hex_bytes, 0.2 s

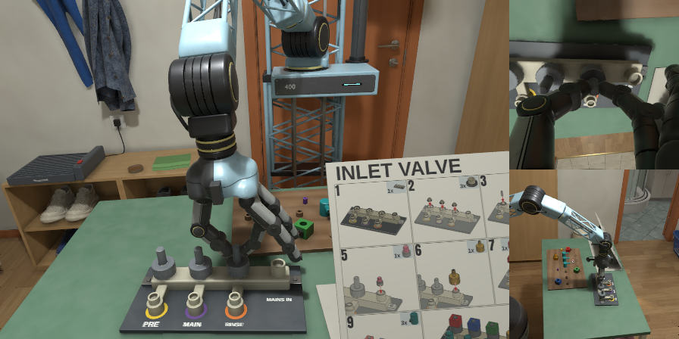R -53 363 479, 7 100 -1, 100 -7 -6, 9, tips 0 -17 175, 30 100 174, 0 15 177, -30 101 174. Base. Camera 458, -2 42 91, 100 6 0

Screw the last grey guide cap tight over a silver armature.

7F88038037FC7B1C74FFF8008008008008008008008008008007EC80E800800800
